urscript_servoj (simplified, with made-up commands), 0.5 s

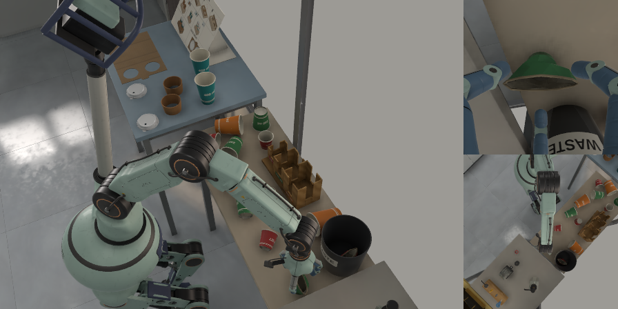R joints 30 31 89 7 50 -96, 461 -272 83, 1 -1 -100, 47 88 0, 79, tips 0 -47 147, 41 24 146, -41 24 147. Torso joints 148. Base. Camera 249 -868 1437, 5 63 -77, 99 -15 -6
servoj([0.5184, 0.5454, 1.5483, 0.1272, 0.8689, -1.6718])
rq_move(114)
set_thumb([0.000, -0.047, 0.147])
set_index([0.041, 0.024, 0.146])
set_middle([-0.041, 0.024, 0.147])
set_torso([0.148])
set_base([0.000, 0.000, 0.0000])

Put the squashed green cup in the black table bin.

servoj([0.5135, 0.5689, 1.5434, 0.1180, 0.8555, -1.6741])
set_index([0.040, 0.023, 0.146])
set_middle([-0.040, 0.024, 0.147])
set_base([0.000, 0.000, -0.0001])
